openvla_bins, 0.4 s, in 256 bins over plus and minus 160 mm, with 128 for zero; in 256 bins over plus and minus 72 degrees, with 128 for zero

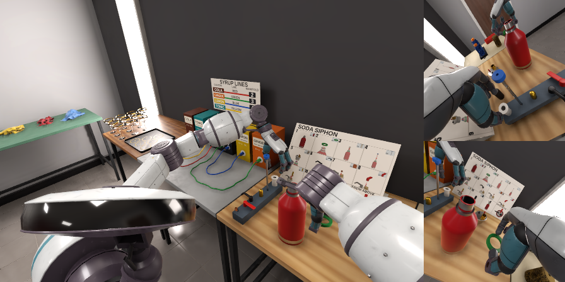R 340 245 700, 11 87 49, 74 -40 54, 26, tips 25 26 133, 25 90 136, 9 55 80. L 291 117 1049, 11 90 43, -66 -26 71, 50, tips 22 -23 153, 30 -93 155, 6 -93 154. Base. Camera 1577, -11 -90 -43

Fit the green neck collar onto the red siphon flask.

97 62 137 130 127 129 24 128 128 128 128 128 128 128 128 128 128 128 128 128 128 128 108 128 128 128 128 128 128 128 128 128 128 128 128
